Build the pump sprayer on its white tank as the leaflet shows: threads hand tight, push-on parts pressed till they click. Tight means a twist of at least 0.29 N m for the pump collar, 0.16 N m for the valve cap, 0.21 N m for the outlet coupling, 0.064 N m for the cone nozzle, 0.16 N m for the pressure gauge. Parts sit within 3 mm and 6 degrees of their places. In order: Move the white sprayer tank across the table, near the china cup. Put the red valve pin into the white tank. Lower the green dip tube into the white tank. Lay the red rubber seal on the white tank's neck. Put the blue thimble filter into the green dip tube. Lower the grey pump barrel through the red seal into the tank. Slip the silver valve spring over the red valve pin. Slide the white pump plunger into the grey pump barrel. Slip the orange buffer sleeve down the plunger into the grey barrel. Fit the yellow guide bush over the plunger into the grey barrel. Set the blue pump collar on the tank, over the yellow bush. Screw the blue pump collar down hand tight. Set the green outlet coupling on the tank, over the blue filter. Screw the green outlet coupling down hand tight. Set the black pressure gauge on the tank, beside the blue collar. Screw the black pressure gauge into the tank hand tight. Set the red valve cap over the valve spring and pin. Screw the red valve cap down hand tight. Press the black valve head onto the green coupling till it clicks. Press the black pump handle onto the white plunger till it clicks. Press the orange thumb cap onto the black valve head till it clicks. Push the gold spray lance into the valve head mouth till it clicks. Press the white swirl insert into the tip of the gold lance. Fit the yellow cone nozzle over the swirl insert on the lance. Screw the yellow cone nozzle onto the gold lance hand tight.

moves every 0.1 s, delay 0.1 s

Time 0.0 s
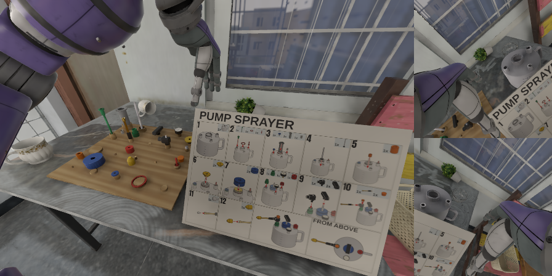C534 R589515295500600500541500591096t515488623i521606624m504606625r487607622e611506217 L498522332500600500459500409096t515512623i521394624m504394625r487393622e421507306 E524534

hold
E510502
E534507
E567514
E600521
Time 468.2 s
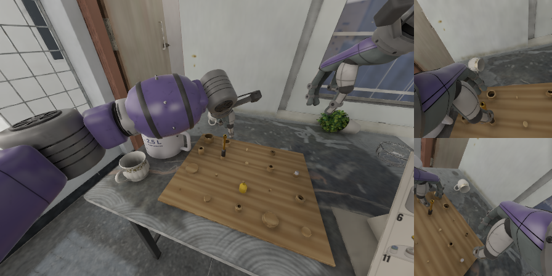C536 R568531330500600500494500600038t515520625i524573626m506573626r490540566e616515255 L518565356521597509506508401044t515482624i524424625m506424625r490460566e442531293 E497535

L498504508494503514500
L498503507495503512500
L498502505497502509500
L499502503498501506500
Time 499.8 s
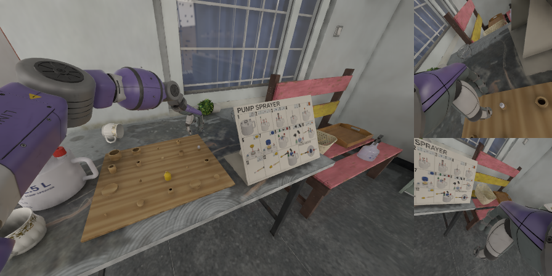C532 R609532284500600500542500591036t514521624i523572625m507572625r490540566e616517196 L484578392500600500430500429033t515477624i524429625m506429625r490460566e433515313 E525532

L507524501500502500500
L508525501500502500500
L507521500500502500500
L504515500
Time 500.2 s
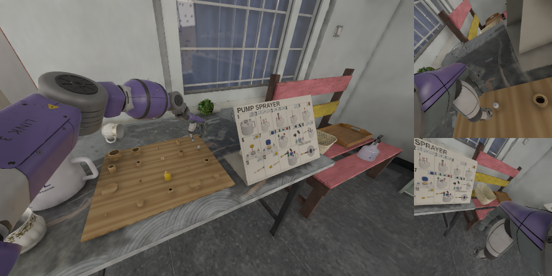C532 R609532284500600500542500591036t514521624i523572625m507572625r490540566e616517196 L487588393500600500428500431034t515478624i524429625m506429625r490460566e436521314 E525532

L502507500
hold
hold
hold
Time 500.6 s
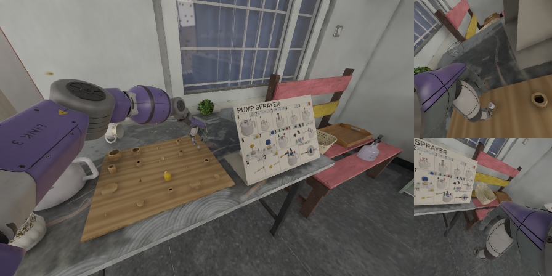C532 R609532284500600500542500591036t514521624i523572625m507572625r490540566e616517196 L489592393500600500427500431034t515478624i524429625m506429625r490460566e437523315 E525532

L499506500t500495500i500505500m500505500
L498512500
L499513500t500495500i500505500m500505500
L500511500t500496500i500505500m500505500
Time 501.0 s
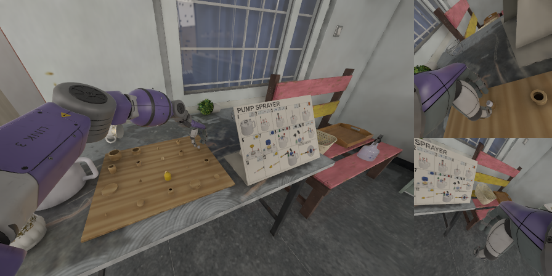C532 R609532284500600500542500591036t514521624i523572625m507572625r490540566e616517196 L488596393500600500427500431025t515473624i524433625m506434625r490460566e437526315 E525532

L500510500t500497500i500504500m500504500
L500508500t500497500
L500505500t501495499i499503499m500503499r500500499
Lt500499500i500501500m500501500r501500500
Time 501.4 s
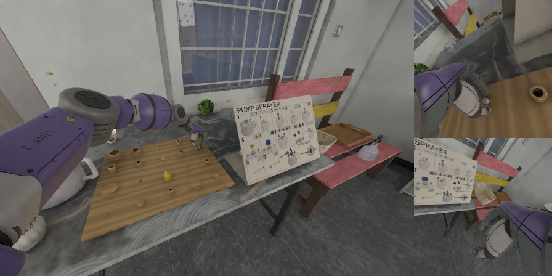C532 R609532284500600500542500591036t514521624i523572625m507572625r490540566e616517196 L488599393500600500427500431018t515470624i524437625m506437625r490460566e437527315 E525532

Lt500496499i500503499m500503499
Lt501490497i499506499m500505498r500500498
Lt500498500i500502500m500502500r499500500
Lt500504501i500502501m500503501
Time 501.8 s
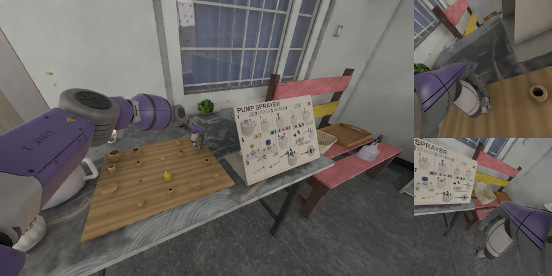C532 R609532284500600500542500591036t514521624i523572625m507572625r490540566e616517196 L488599393500600500427500431008t515465623i523442624m506442624r490460565e438528315 E525532

L500500500500501500500i500497501
Lm500504501
L500501500500500500500i500497500m500505500
Lm500505500
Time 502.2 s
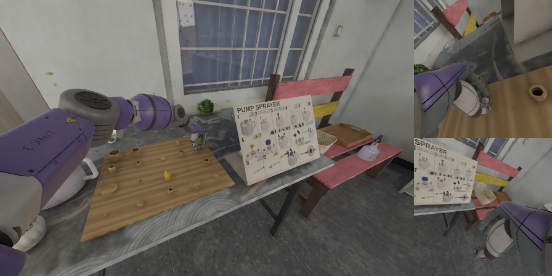C532 R609532284500600500542500591036t514521624i523572625m507572625r490540566e616517196 L488599393500600500427500432013t515469624i523439626m506445626r490460566e438528315 E525532

L500500500t500496499i500503499m500501498
Lt500492499i500505499m500502498r500500498
Lr500500497
Lt501494499m500504499
